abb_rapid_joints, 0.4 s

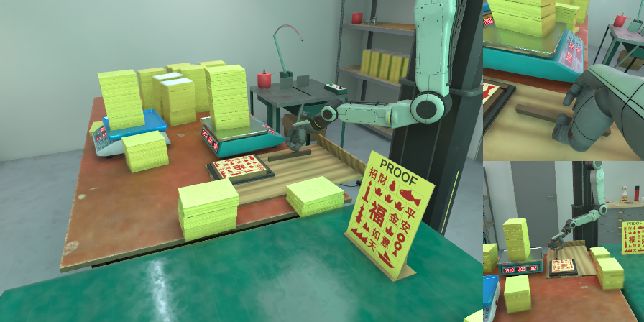R joints 75 -16 99 -5 -39 48, 217 -405 829, 42 -16 -89, -35 -94 0, 8, tips 22 37 128, 24 76 130, 8 52 89, -13 48 80. Torso joints 789. Base. Camera 1111 614 1439, -48 -76 -44, -83 55 -4
MoveAbsJ [74.8,-16.3,99.4,-5.4,-38.9,48.0], vmax, fine, tool0;
g_MoveTo 8.1;
Set_thumb [22.2,37.2,128.5];
Set_index [23.6,76.2,130.5];
Set_middle [8.0,52.4,89.5];
Set_ring [-13.5,48.4,79.7];
Set_torso [789.5];
Set_base [0.0,0.0,0.0];

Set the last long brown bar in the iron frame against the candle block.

MoveAbsJ [73.8,-15.9,97.3,-8.3,-37.5,51.9], vmax, fine, tool0;
g_MoveTo 8.0;
Set_thumb [22.2,37.4,128.5];
Set_index [23.7,75.7,130.4];
Set_middle [7.9,52.3,89.5];
Set_ring [-13.5,48.4,79.5];
